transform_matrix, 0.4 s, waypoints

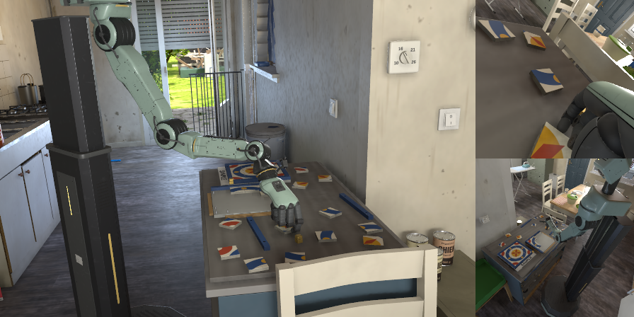R 208 -650 20, 0 -1 -100, -31 -95 1, 34, tips 21 20 134, 21 93 135, 8 52 90, -14 49 79. Base. Camera -811 -1398 617, 70 65 -27, 67 -74 -5
matrix: 0.950 -0.311 -0.005 0.208 -0.312 -0.950 -0.006 -0.650 -0.002 0.007 -1.000 0.020; gripper: 0.034; thumb: 0.021 0.020 0.134; index: 0.021 0.093 0.135; middle: 0.008 0.052 0.090; ring: -0.014 0.049 0.079
base: 0.000 0.000 0.000

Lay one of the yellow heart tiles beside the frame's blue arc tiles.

matrix: 0.950 -0.312 -0.004 0.208 -0.312 -0.950 -0.009 -0.651 -0.001 0.010 -1.000 0.012; gripper: 0.016; thumb: 0.021 0.025 0.133; index: 0.022 0.087 0.133; middle: 0.008 0.052 0.087; ring: -0.014 0.049 0.077
